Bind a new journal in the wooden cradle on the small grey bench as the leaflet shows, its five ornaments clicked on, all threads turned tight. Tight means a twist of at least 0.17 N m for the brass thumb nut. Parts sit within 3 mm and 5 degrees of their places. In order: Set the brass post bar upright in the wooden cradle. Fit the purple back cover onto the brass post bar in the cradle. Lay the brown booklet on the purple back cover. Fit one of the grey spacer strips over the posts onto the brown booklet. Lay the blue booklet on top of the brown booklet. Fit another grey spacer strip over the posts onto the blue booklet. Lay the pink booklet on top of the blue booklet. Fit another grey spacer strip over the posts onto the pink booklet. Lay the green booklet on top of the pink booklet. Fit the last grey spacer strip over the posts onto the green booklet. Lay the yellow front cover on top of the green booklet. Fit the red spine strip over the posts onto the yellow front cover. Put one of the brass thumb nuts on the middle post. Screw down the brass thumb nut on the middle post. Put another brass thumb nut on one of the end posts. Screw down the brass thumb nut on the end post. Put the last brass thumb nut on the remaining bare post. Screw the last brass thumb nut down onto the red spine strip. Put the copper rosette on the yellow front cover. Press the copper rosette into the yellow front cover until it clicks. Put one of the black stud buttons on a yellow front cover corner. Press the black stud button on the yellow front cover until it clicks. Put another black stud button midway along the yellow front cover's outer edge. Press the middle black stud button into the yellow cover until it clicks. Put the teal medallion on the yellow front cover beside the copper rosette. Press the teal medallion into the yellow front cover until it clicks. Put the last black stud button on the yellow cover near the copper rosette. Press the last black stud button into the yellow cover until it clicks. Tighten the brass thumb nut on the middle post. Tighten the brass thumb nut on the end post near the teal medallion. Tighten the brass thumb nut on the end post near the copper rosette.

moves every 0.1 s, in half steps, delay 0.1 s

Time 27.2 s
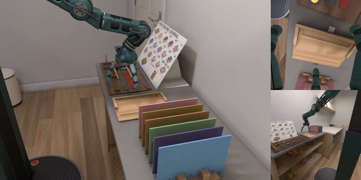C529 R489625503500600500600500502148t500416653i573542653m427542653e446542495

hold
R521492516490512489500t500506500i495497500m505497500
R552480540474532471500t500512500i490494500m510494500
R551478542472534470500t500511500i490494500m510494500
R527486525485520484500t500509500i491495500m509495500
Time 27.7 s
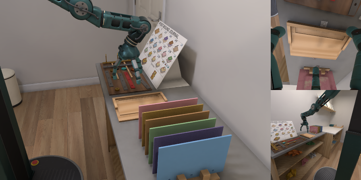C529 R496622508513598486598485487130t500426653i564537653m436537653e445542500

Rt500506500i491495500m509495500
R502500499500500498500t500505500i491495500m509495500
Rt500505500i491495500m509495500
Rt500507500i491495500m509495500
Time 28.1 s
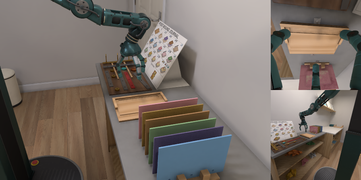C529 R498622509515598484597483484112t500433653i555532653m445532653e445542501

Rt500508500i491495500m509495500
Rt500508500i490494500m510494500
Rt500508500i490494500m510494500
Rt500508500i490494500m510494500
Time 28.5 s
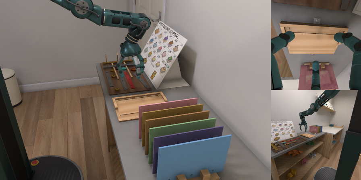C529 R498622509515598484597483485089t500442653i544525653m456525653e445542501

R502500500500502500500t500508500i490494500m510494500
R505496505497504495500t500509500i489494500m511494500
R511492513494510492500t500512500i489494500m511494500
R514488520493514488500t500512500i489493500m511493500
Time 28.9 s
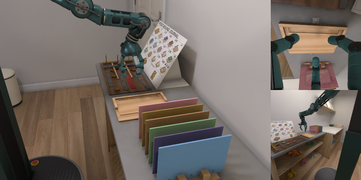C529 R498621509516597482597481483063t500453653i532518653m468518653e445542501

R522482528492520484500t500513500i489493500m511493500
R520480534490526481500t500513499i494497499m506497499
R524472543489530479500t500513499i494497499m506497499
R520470550489534477500t500510499i498499499m502499499
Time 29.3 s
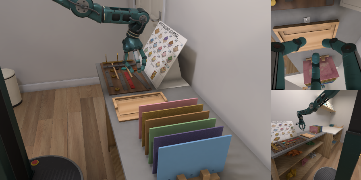C529 R503617515524593473590468469036t500469653i521512653m479512653e444542505

R518464560492540473500t500508497i486492494m514492494
R512462569497544472500t500501500i499499500m501499500
R503460577500548473500t500502500i498499499m502499499
R495458585507552473500t500512495i488493493m512493493
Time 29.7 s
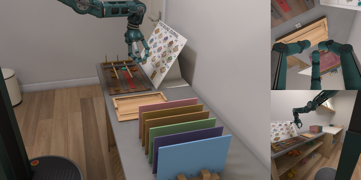C529 R506610528530586460570451448020t500477651i514508650m486508650e442540513

R487456596511554474500t500500501i503502502m497502502
R475460601516554479500t500501500i499499500m501499500
R467460607521556483500t500495504i510505505m491505505
R458462611524556485500
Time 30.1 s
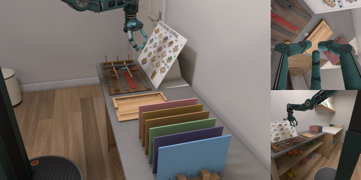C529 R502601548528585456536448423015t500481651i512507650m488507650e438539523

R450462617528554488500m495503502
R444464618531550493500
R440464617533546498500
R439464613534544502500
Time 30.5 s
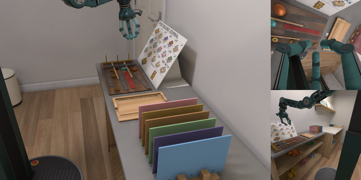C529 R492594572519591464500464407024t500479653i518510652m482510652e432538532

R438466608534540504500
R438468600533534506500
R440470590531528508500
R448472578527524509500
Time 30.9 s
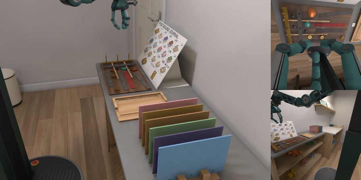C529 R479587595509598484475486404024t500479653i518510652m482510652e426538539

R455474565522520510500
R465478551518516509500
R475486535513510507500
R484492521507506504500
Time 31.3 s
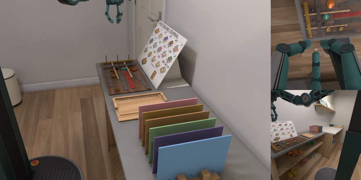C529 R470582608501600498463498407024t500479653i518510652m482510652e422537542

R494496509
hold
hold
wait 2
R500500498
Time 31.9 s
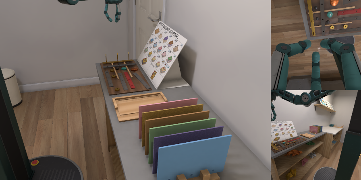C529 R468581610500600500461500408024t500479653i518510652m482510652e422537543

hold
R500500498
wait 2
B500500499
B495500491
B487500474
R499498498 B479501455
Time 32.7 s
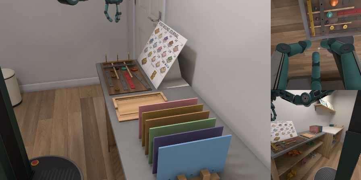C529 R469581609500600500460500408024t500479653i518510652m482510652e422537543

R497496495 B474501443
B473501442
B476501451
B484501467
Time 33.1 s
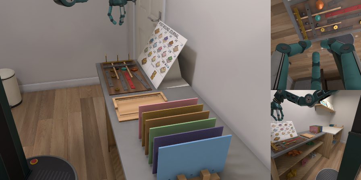C529 R476581592500600500448500415024t500479653i518510652m482510652e420537533

R504504504 B496500486
B510500490
R506504502 B525500480
B538499464
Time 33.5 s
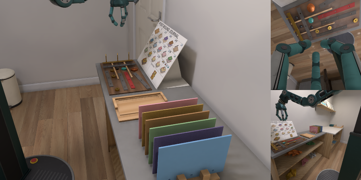C529 R479580584500600500442500418024t500479653i518510652m482510652e420537528

R510502492 B550498451
B558497442
R508502494 B563497439
R504502496 B562497439
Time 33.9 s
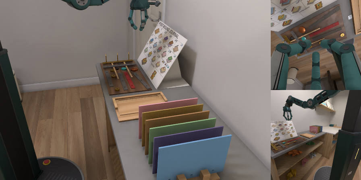C529 R510581560500600499432500427024t500479653i518510652m482510652e443537513

B559497443
B551497449
B540498462
R493496504 B525499476
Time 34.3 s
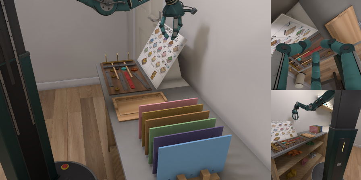C529 R545581524499600500421500439024t500479653i518510652m482510652e470537489

B511500492
R489494512 B502500504
B499500517
R496498506 B499500529
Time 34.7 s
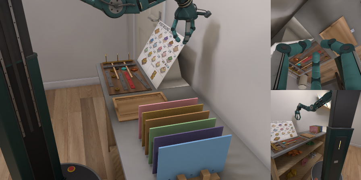C529 R552581514499600500418500442025t500479653i518510652m482510652e477537482

R502502499 B500500541
B500500550
R502502500 B500500559
B500500567
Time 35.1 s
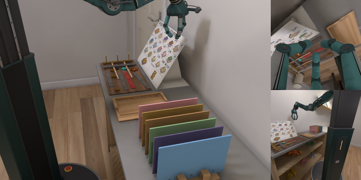C529 R545581532500600500425500434025t500479653i518510652m482510652e474537492

R495498505 B500500575
R496498504 B500500579
B500500581
B500500582
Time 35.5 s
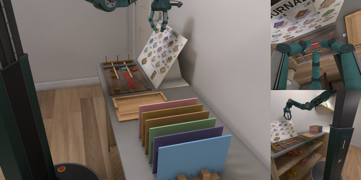C529 R525581568500600500443500418025t500479653i518510652m482510652e465537514

B500500581
B500500578
B500500573
B500500567
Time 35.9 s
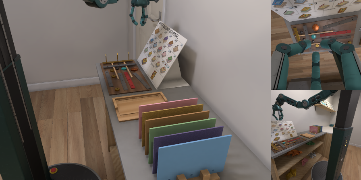C529 R499581596500600500463500407025t500479653i518510652m482510652e452537529

B500500560
B500500550
R503500497 B500500540
B500500529
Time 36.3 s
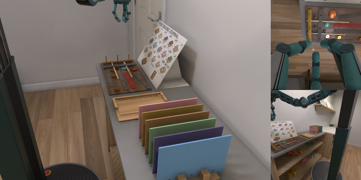C529 R478581611500600500477500403025t500479653i518510652m482510652e444537537

B500500517
R504500497
hold
hold
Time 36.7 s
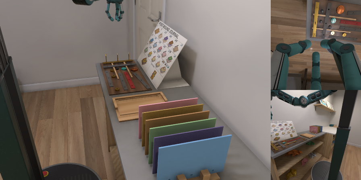C529 R470581616500600500483500401025t500479653i518510652m482510652e440537540

hold
hold
hold
R500502500
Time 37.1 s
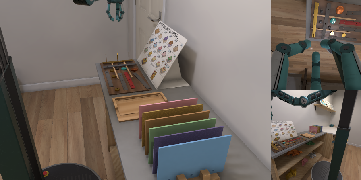C529 R470581615500600500483500401025t500479653i518510652m482510652e440537540

R500510500e500510500
R501522498e500524500
R500536500e500538500
R500546500e500544500
